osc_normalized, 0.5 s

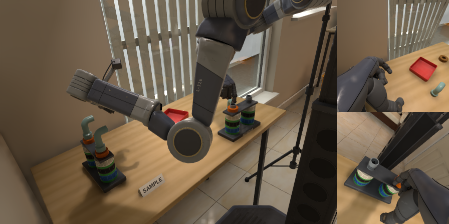R 288 -60 133, 0 0 -100, -98 18 0, 51, tips 15 0 124, 15 90 126, 7 43 74, -10 40 66, -21 39 60. L 422 321 202, -10 -59 -80, -99 17 0, 43, tips 15 -7 120, 15 -86 120, 6 -43 74, -10 -40 66, -21 -39 60. Base. Camera -209 634 534, 70 -54 -46, -65 -76 -9

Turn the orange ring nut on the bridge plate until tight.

[-0.237, 0.118, 0.001, 0.000, 0.000, 0.000, -0.07, 0.000, 0.018, 0.000, -0.002, -0.011, 0.001, 0.000, 0.000, 0.000, 0.000, 0.000, 0.000, 0.000, 0.000, 0.000, 0.000, 0.000, 0.000, 0.000, 0.000, 0.000, 0.11, 0.000, 0.000, 0.000, 0.000, 0.000, 0.000, 0.000, 0.000, 0.000, 0.000, 0.000, 0.000, 0.000, 0.000, 0.000, 0.000, 0.000, 0.000]
